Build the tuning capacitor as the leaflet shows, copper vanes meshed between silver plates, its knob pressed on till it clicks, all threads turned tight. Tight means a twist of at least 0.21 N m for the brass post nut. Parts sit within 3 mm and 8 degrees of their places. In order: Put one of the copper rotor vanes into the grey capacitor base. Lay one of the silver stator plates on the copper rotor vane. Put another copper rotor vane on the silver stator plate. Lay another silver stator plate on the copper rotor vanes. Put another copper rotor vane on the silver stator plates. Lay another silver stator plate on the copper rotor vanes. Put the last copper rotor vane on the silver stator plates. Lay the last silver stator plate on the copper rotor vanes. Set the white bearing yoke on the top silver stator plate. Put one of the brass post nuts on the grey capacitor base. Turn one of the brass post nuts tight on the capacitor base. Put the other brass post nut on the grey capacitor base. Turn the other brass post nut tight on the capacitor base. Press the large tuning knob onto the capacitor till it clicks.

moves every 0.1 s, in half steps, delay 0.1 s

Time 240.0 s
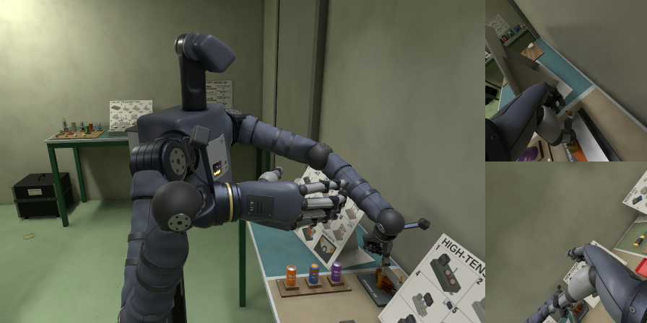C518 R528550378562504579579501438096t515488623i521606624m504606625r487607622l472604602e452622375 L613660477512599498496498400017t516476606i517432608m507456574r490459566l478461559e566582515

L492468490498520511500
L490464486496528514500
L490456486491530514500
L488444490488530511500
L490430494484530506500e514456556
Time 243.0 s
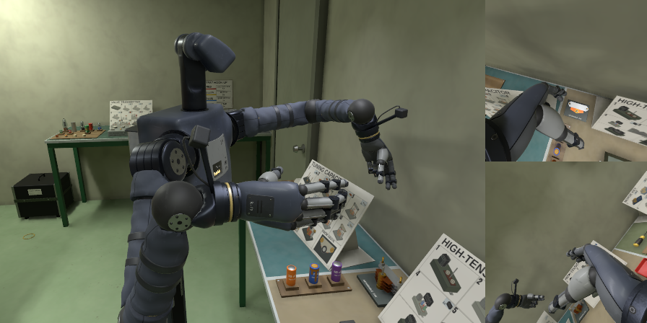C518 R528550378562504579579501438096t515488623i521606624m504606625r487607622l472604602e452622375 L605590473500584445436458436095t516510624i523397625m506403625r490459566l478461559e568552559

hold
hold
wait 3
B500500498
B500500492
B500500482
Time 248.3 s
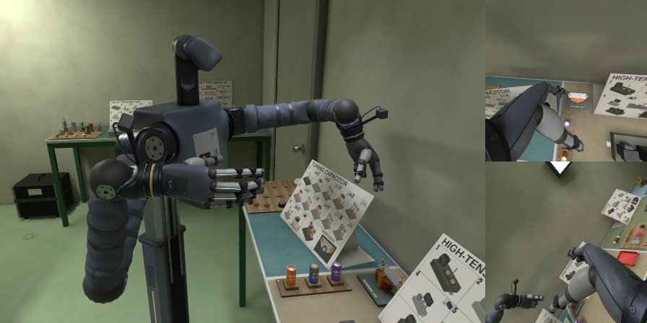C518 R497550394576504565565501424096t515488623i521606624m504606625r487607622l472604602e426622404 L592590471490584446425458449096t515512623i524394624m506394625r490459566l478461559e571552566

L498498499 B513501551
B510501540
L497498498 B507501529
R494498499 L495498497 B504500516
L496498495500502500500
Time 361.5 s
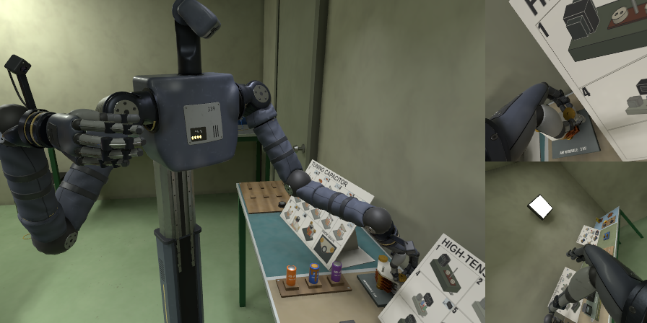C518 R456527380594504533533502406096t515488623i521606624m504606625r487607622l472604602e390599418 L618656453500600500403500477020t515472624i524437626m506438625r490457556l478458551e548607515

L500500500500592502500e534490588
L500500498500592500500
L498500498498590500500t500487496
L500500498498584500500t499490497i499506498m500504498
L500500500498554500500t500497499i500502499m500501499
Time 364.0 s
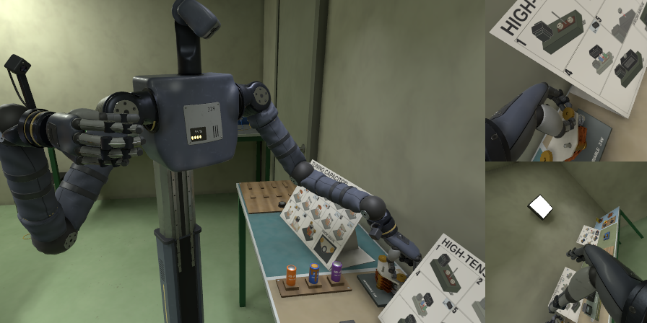C518 R456527380594504533533501406096t515488623i521606624m504606625r487607622l472604602e390599418 L617656452500600501410500543020t516471624i523436625m506436625r490459559l479460553e557604535

L502498500498524500500t500501500i500499500m500499500r500501501l500500501
L502500500498468502500t499502500i499498500m500498500
L500500500500420502500t499502500i499497500m500497500
L500500500500396500500i500498500
L500498498500390498500
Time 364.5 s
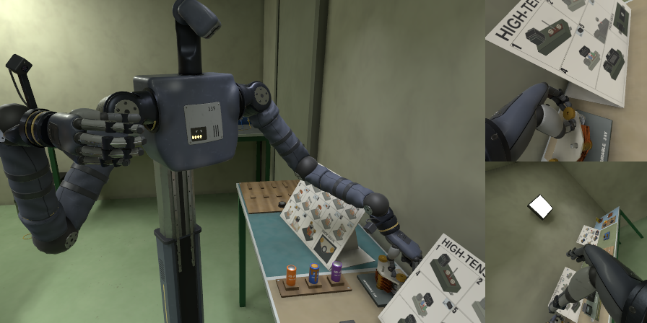C518 R456527380594504533533501406096t515488623i521606624m504606625r487607622l472604602e390599418 L617656453499600500416499555026t516474624i523434625m506434625r490460559l478460554e558603536

L500498498500388498500i500499500m500499500r500500502l500500502
L500500498502388498500t499498500i500501500m500501500r500500507l500501506e475494386
L500500500502388500500t499497500i500501500m500501500
L500498500502390500500t500492499i500503500m500503500r500499502l501500502
L498496498502424498500t501487497i500504499m500504499r500500497l501499497
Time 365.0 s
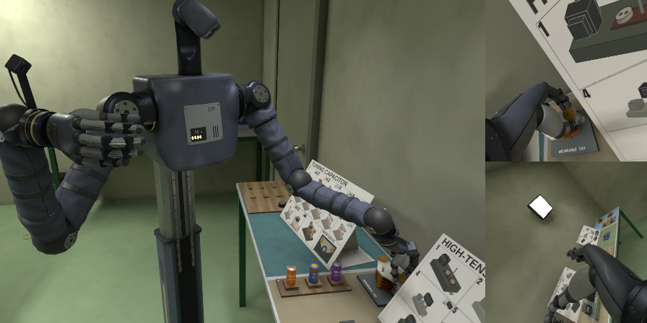C518 R456527380594504533533501406096t515488623i521606624m504606625r487607622l472604602e390599418 L618656453500600500406500466026t516474624i523433625m506433625r490460564l478461558e548605509

L500496498t502486496i500505498m500505498l501499497
L502498502500530500500t501487497i499507499m500507498r500500497l501500498
L502498504500580500500i499506499r500500497l500500498
L502498504500604500500l500500498e505540614
L502500502500610500500t501487496m500505498r500500497l500500498
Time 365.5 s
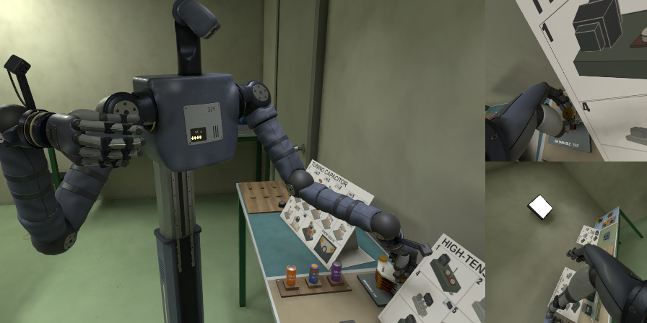C518 R456527380594504533533502406096t515488623i521606624m504606625r487607622l472604602e390599418 L617656452500600500417500443021t515471624i523436625m506435625r491460562l479460556e548605506

L502500500500612500500t500488497i500504499m500503499l500499498
L502500500500614500500t500489497i500503499r499499498l500499498
L500500500500614500500t499490497m500502499r499499498l500499498
L500500500498610500500t499492498i499502499
L502500500498574500500t500497500i500501500m500501500r501500500l501500500
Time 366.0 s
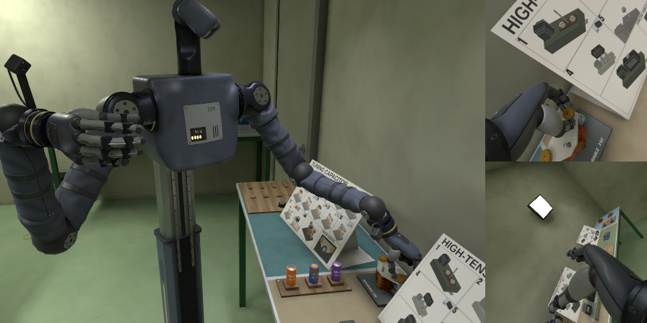C518 R456527380594504533533501406096t515488623i521606624m504606625r487607622l472604602e390599418 L617656452500600501414499550021t516471624i524436625m506435625r490459557l479459552e556605534

Lt500501500i500501500m500501500r501501501l500500501e524478518
L502500498498474502500t500502500i500499500m500499500
L500500498498426502500t499503500i500497500m500497500
L498500500500400500500
L500498500500392498500t500501500
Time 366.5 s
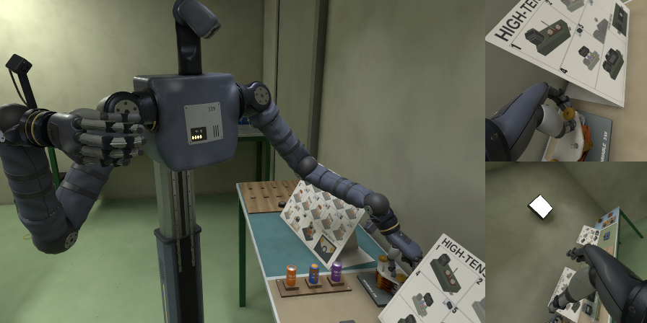C518 R456527380594504533533501406096t515488623i521606624m504606625r487607622l472604602e390599418 L618656452499600500417499556026t516475625i524434625m506434625r491460558l478459553e558603536

L500498498500388498500i500499500m500499500r500500502l500500502
L500500498502388500500t499497500i500501500m500501500r499500506l501502506
L500500498502388500500t500496499m500501500r499500507l501502506
L500498498502390498500t500491498i499503499m500503499r499499504l501501503
L498498498502422498500t501487497i499505499m500505499r500499498l500499498
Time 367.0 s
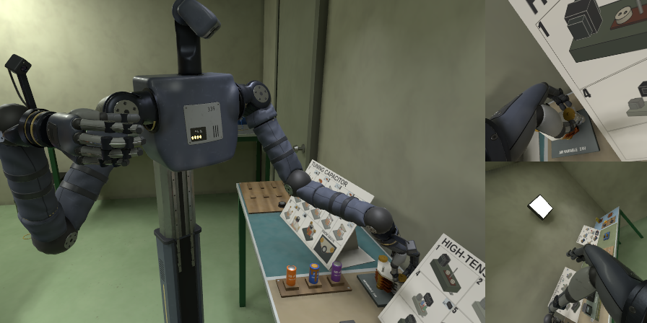C518 R456527380594504533533501406096t515488623i521606624m504606625r487607622l472604602e390599418 L618656453499600499409499458027t515475625i524433625m506433625r490460563l479461558e547605509

L500496500502466500500t502485496i499505499m500505498r500500497l500500497
L502498502502522500500i499505499m500506498r500500497l500500498e504512528
L502500504500574500500m500507498r500500497l501499498
L502500504500604500500l501499498
L502500502500612500500t500487497i500504499m500505498r500499497l500499498
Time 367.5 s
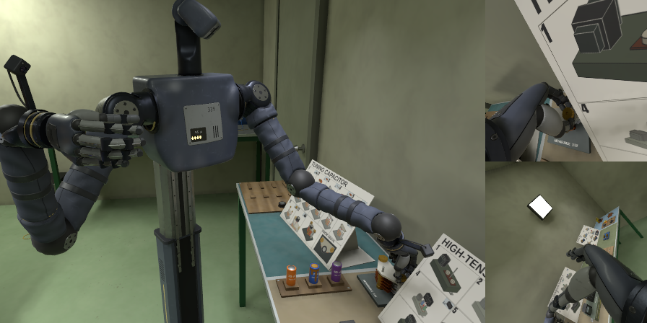C518 R456527380594504533533502406096t515488623i521606624m504606625r487607622l472604602e390599418 L617656452500600500414500449021t515471624i523436625m506435625r490460561l479460555e548604506

L502500500500612500500r500499497l500500498
L502500500500612500500e541488610
L500500500500614500500t498486496r500499498l500499498
L500500502498612502500t499488497m500504499l500500499
L502498502498580502500t500495499i500502500m500502500r500499500
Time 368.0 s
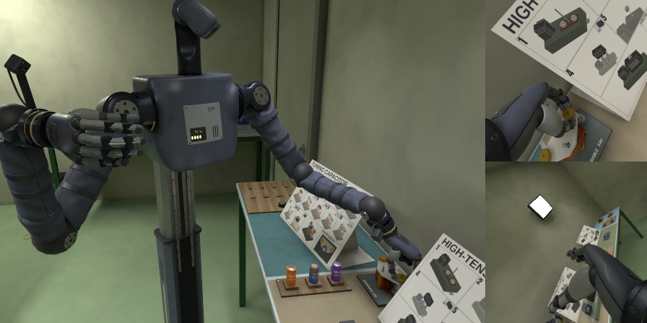C518 R456527380594504533533501406096t515488623i521606624m504606625r487607622l472604602e390599418 L617656452500600501408500539021t516472624i523436625m506435624r490459557l479459552e556605534

L504498500498536500500t501501500i499500500m500501500r500501501l500501501
Lt500502500i500499500m500499500
Lt499502500i500498500m500497500
Li500498500
Li500499500m500499500
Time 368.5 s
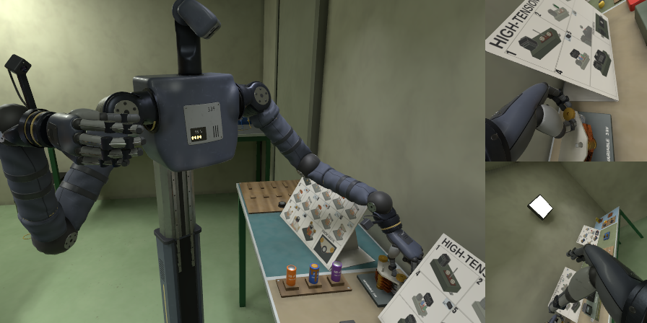C518 R456527380594504533533502406096t515488623i521606624m504606625r487607622l472604602e390599418 L617656452500600501435500576026t517474624i523434625m506434625r490459557l478460552e562600540

hold
L498502500500470500500
L498502500500428500500
L498500498500400500500
L500498498500390498500t499501500i500499500m500499500r500500502l500500503
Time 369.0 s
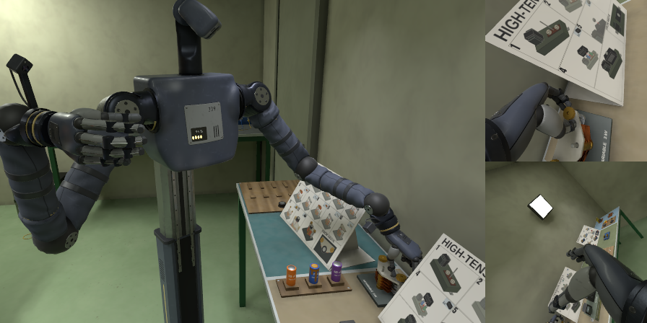C518 R457527381594504533533501406096t515488623i521606624m504606625r487607622l472604602e390599418 L618656453500600501424499565027t516475624i523433625m506432625r490459558l478460552e557603536

L500498498500388498500i500498500r500499505
L500498498500388500500t499499500i500499500m500500501r500501506l501502504e473494388
L500500498502388500500t500497499m500501500r500501506l501501505
L502500500502390498500t500492499i500503500m500503499r500500503l501500503
L498498498502418498500t500499500m500504500r500500502l500500502
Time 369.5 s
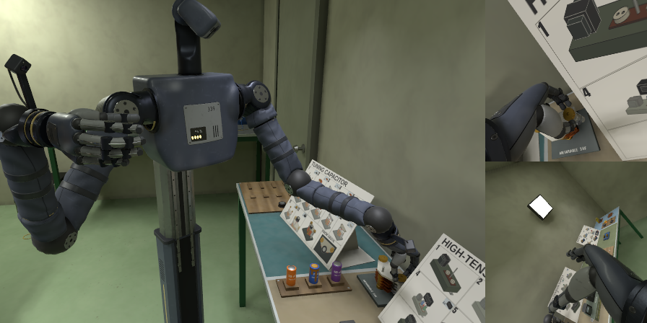C518 R456527380594504533533501406096t515488623i521606624m504606625r487607622l472604602e390599418 L618656453499600499408499460028t515475624i523432625m506432626r491460564l479461558e548606509

L498496498502460500500i500501500m500500501l500500501
L502498502502516500500t501496499m500501500l501500500
L502500502500570500500t501490498i500502500m500504498r500500497l500500498e500538580
L500500504500602500500t501486496i499504499m500506497l501500497
L498500504500610500500r500500497e517528622
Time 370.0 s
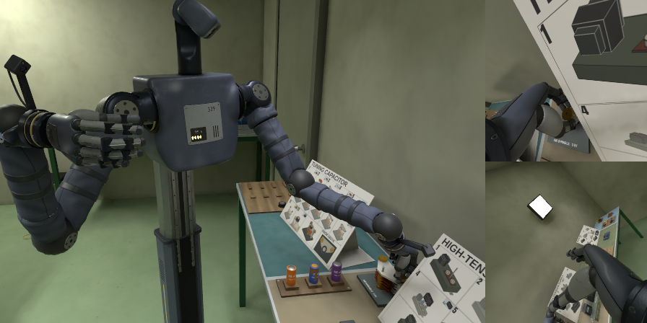C518 R456527380594504533533502406096t515488623i521606624m504606625r487607622l472604602e390599418 L618656452500600500420500441024t515473624i523434625m506434625r491460566l479461559e548604505

L500500502500612500500t498486496i500504499m499506498r500500497l501499497
L502500502500612500500
L502500502498610500500t497488497r499500497l500500498
L504500502498608500500r499500497l500500498
L504498502498584500500t499494498i500502499m500503499r500500499l500500499
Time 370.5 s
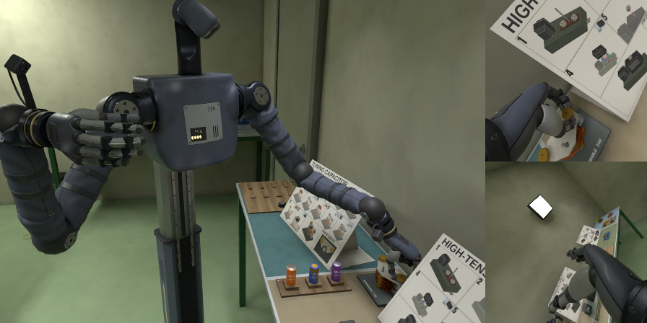C518 R456527380594504533533501406096t515488623i521606624m504606625r487607622l472604602e390599418 L617656452500600501407499537020t517471624i524436625m506435625r491460561l479460555e556605533

L506498502498542500500t501500500i500499500m501500500r501500502l500500501
L504500500498490500500t500502500i500499500m500498500r501500502
L502500500500438500500t500502500i500498500m500497500r500500501
L500500500500404500500e452538444
L500498498500392500500
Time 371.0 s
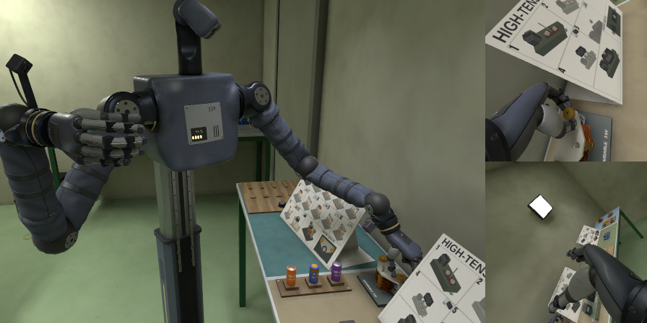C518 R457527380594504533533501406096t515488623i521606624m504606625r487607622l472604602e390599418 L618657453500600501421499561025t518474624i524434625m506433625r491460561l479460555e558603537

L502496498500388498500t500499500
L500498498500388498500
L500500498502388500500t497500500i500498500m501499500r499499505l500501505
L500500498502388500500t498496499i499500500m500501500r499499504l500500504
L500498498502410498500t499490498i499503500m500504499r499499501l500500501
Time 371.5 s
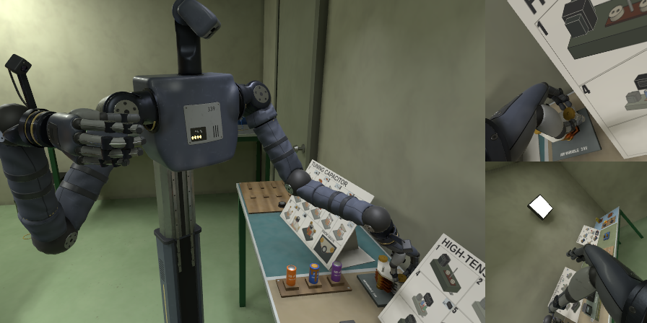C518 R456527380594504533533501406096t515488623i521606624m504606625r487607622l472604602e390599418 L618656453499600499407499464027t517475624i524433625m506432625r491460562l479461556e548606511

L500498498502452498500t501486496i499506499m500506498r500500497l501500497
L500498502502506500500t501488497r500500497l501499497
L502498502500562502500t502488497i500504499m500505499r500500497l501499498e500534568
L504498502500598500500r500500497l500500498
L502498502500610500500l500500498
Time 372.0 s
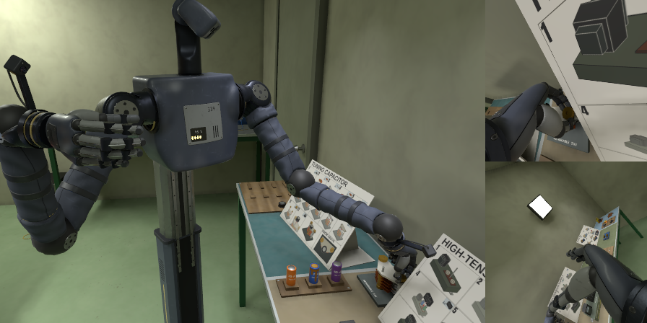C518 R456527380594504533533502406096t515488623i521606624m504606625r487607622l472604602e390599418 L617656452499600500416500445021t515471623i523435624m506435624r490460561l479460555e548603504

L502500502500612500500m500503499r500499497l500500498e523512618
L502500500500614500500i499504499l500499498
L502500500498612500500t499488497r500499498l500499498
L502500500498610500500r500499498
L502498500498592500500t500493498i500502499m500502499r500499499
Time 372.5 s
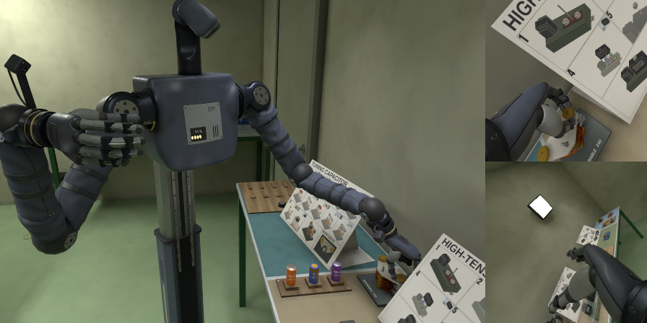C518 R456527380594504533533501406096t515488623i521606624m504606625r487607622l472604602e390599418 L617657452500600501410499543021t516471624i523435625m506435624r490459558l478459552e555605533

L504498500498550500500t500499500i500501500m500501500r500500501l500500501
L502498498498502500500t500502500i500499500m500499500
L500498498500448500500t499502500i500498500m500498500
L500500498500410500500
L500500498498394500500e448536424
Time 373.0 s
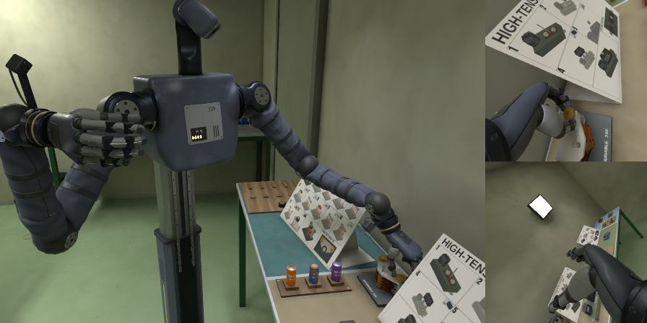C518 R456527380594504533533501406096t515488623i521606624m504606625r487607622l472604602e390599418 L618656453500600501428500570024t517473624i524434625m506435624r490459558l478459553e559602537

L500498498500390500500i500501500
L502498498502388498500i500501500
L500500498502388498500t499500501i500502501m500502501r500501508l501502507
L500500498502390500500t499498500i500498501m500499501
L498498498502404500500t500493499i499500500m500501500r500500505l501501504
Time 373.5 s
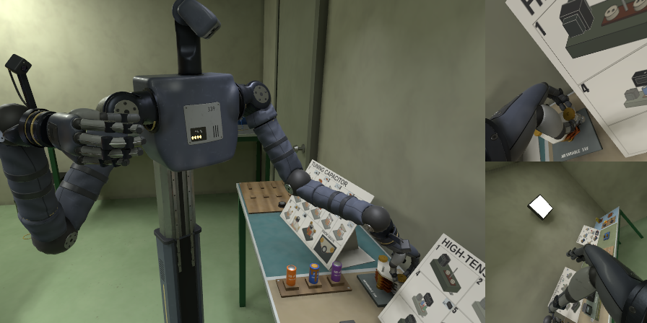C518 R456527380594504533533501406096t515488623i521606624m504606625r487607622l472604602e390599418 L618656453500600500405500468026t516475624i524434625m506434625r490459560l478460554e548606512

L498498498502444498500t501487497i499503499m500503498r500499498l500499498
L500498500502494500500t501486497i499505499m500505498r500500497l501500497
L502498502500550500500t501487497i500506499m500507498r500500497l501500497e500528558
L502500504500592500500r500500497l501499498
L500500504500610500500t501487496l500500498
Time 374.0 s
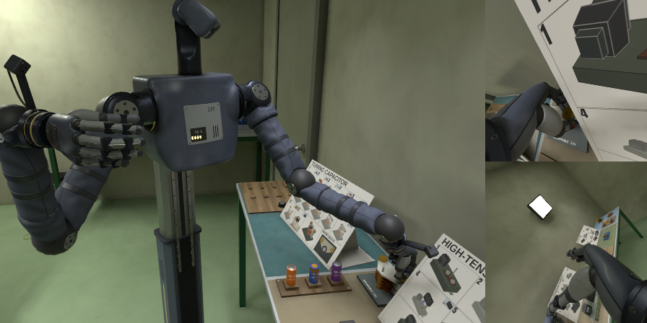C518 R456527380594504533533502406096t515488623i521606624m504606625r487607622l472604602e390599418 L617656452500600500419500442021t515471624i523435625m506434625r490460562l479461556e548603503

L502500502500612500500t500486496r500500497l500500498
L502500502500614500500l500500498
L502500500500614500500t498487496r500499497l500499498e549478604
L502500500498610500500
L502500502498598500500t498491498i499503499m500503499
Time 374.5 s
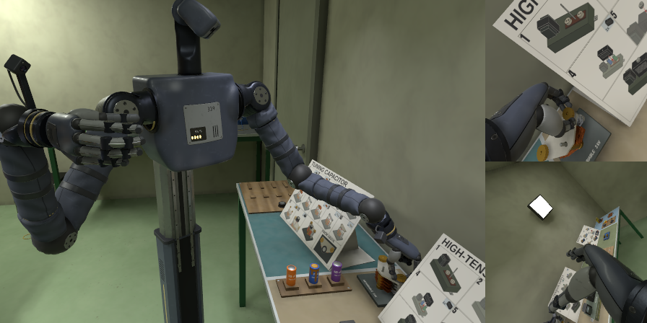C518 R456527380594504533533501406096t515488623i521606624m504606625r487607622l472604602e390599418 L617656452500600501408500539021t517471624i524436625m506436625r491459558l479460553e554606531

L502498502498560500500t500497500i500501500m500501500r500501501
L502500500498512500500t500501500i500499500m500499500l500501501
L502500500500458500500t500502500i500498500m500498500
L500500500500416502500t499502500i500497500m500497500
L500500498500396500500
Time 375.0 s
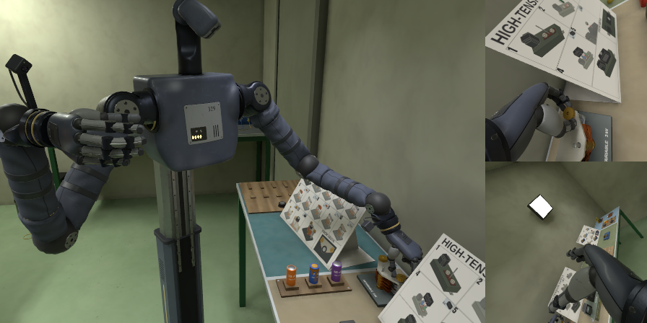C518 R456527380594504533533501406096t515488623i521606624m504606625r487607622l472604602e390599418 L618656453500600501425500566024t517474625i524434625m506434625r491460558l479460553e559602538

L500498498500390498500
L500498498500390498500e465508396
L500500498502390500500t498496500i500503500m500504500r499500508l500501507
L500498498502388500500t498495499i500501500m500501500r499500507l500501506
L500498498502396500500t500489498i499503499m500503499r500499503l500500503
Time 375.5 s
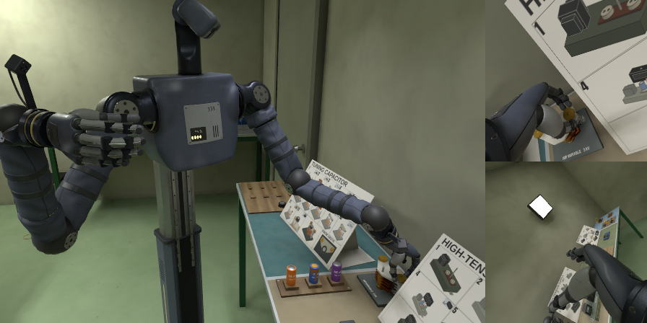C518 R456527380594504533533501406096t515488623i521606624m504606625r487607622l472604602e390599418 L618657453500600499402499482028t517475625i524432625m506432625r491460559l479460553e548607513

L500498498502434498500t501485496i499505499m500504498r500500497l501499498
L500498500502474498500t502485496i499505499r500500497
Lt503486496i500506498m500506498r500500497l501499497
Lr500500497
Ll500499498
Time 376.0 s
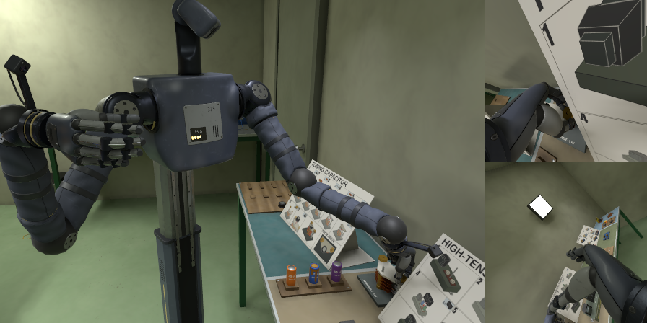C518 R456527380594504533533502406096t515488623i521606624m504606625r487607622l472604602e390599418 L617657452500600500430500429021t513471624i523435625m506435624r490460561l479460556e548600497

Li499505499r500499497l500500498
L502498500500508500500l500499498
L504498500500546500500
L504498502500588500500i499506499r500499498l500499498e505544602
L502498502498608500500
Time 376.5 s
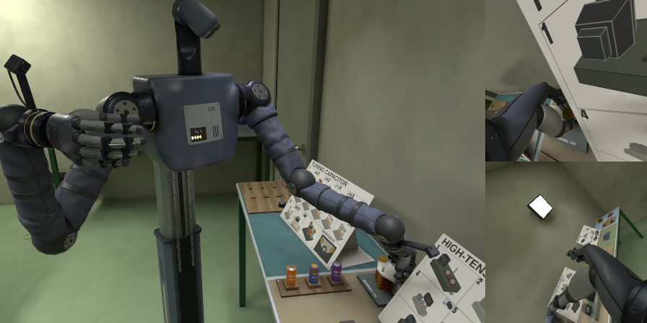C518 R456527380594504533533502406096t515488623i521606624m504606625r487607622l472604602e390599418 L617657452500600500421500439021t514471624i524436625m506435624r490459558l479459553e548602501

L502498502498612502500
L504498500500614500500t499486496m500504499r499499499e535498614
L502498498500614500500
L502498500498610500500
L502498500498604500500t499490497i499503499m500502499
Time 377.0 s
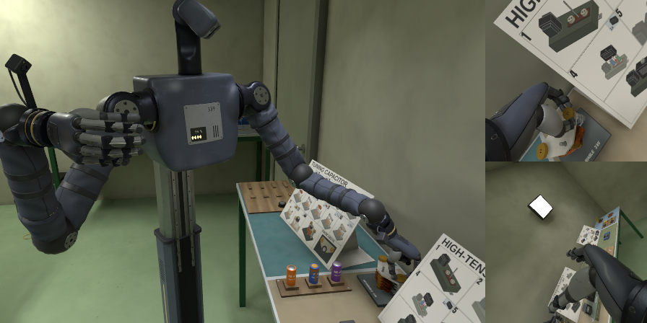C518 R456527380594504533533501406096t515488623i521606624m504606625r487607622l472604602e390599418 L617656452500600501406499535020t516472624i524436625m506436624r490457556l478458551e555605531

L502498500498568500500t500496499i500501499m500501499
L504498500498522500500t500501500i500499500m500499500
L502498498498468500500t500502500i500498500m500498500
L500498498498422500500t500503500i500497500m500497500
L498500498500398500500
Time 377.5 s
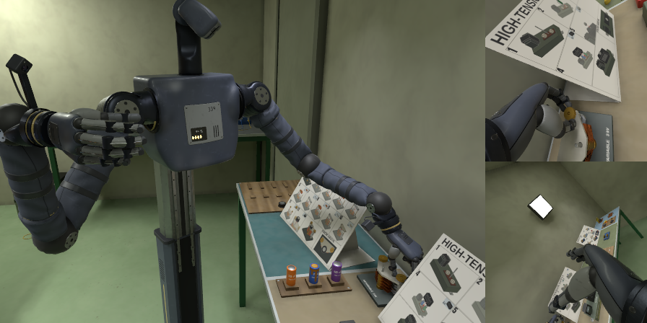C518 R457527381594504533533501406096t515488623i521606624m504606625r487607622l472604602e390599418 L618656453500600501432500573024t516474624i524435625m506436624r490457556l478458551e561601539

L500498498500392500500e453528412
L500500498500390500500i500499500m500499500r500501502l500501501
L500500500502388500500t499497500i500501501m500501501r500502510l501502508
L500500498502388500500t499499500i500503501m500503501l501502508
L498498498502392498500t499499500i500499500m500499501r500501507
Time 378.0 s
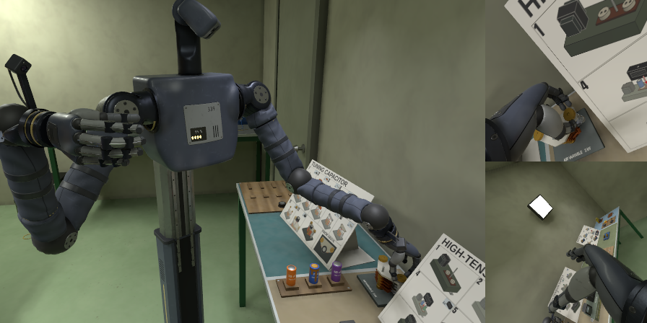C518 R456527380594504533533501406096t515488623i521606624m504606625r487607622l472604602e390599418 L618656453499600499403499476029t516476624i524432625m506433625r490459559l478460554e549607515

L498498498502426498500t501494499i500501499m500500499r500500502
Lt501489498i499503499m500502499r500500498l500500498
L500500502502528502500t501484496i499507498m500507497r500500497l501500497
L500500502500578502500m500506498r500500497e499540586
L502500504500606500500m500506498r500500497l501499498
